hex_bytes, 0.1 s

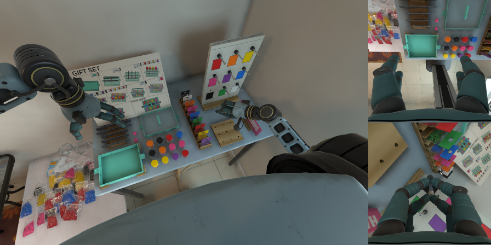R 188 597 422, -61 58 53, -68 -73 2, 0, tips 19 -6 131, 19 9 131, -19 5 130, -19 -5 130. L -264 410 225, 0 100 0, 95 0 32, 112, tips 19 66 131, 19 -66 131, -19 -66 131, -19 66 131. Base. Camera 722, 0 87 50, 100 0 0

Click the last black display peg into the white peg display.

79C81485A72A6C28A7FFF800800800800800800800800800800800800800800800800800800000800800800800800800800800800800800800800800800
